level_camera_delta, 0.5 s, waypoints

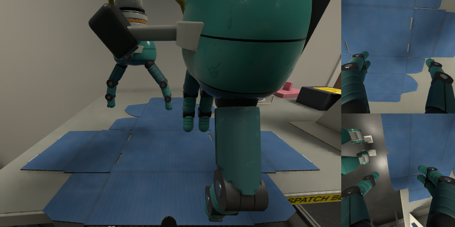R 37 103 118, 1 98 20, 0 -20 98, 85, tips 0 -52 145, 12 51 146, -12 51 146. L -76 110 307, -1 100 0, -100 -1 1, 125, tips 0 71 146, 12 -71 147, -12 -71 147. Base. Head 0 25. Camera 1065, 0 42 91, 100 0 0

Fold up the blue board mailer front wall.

R499501503499500500500t500500500i500500501m500500501 L498502504499500500501t500501500i500500500m500500500 B502501500 E500500
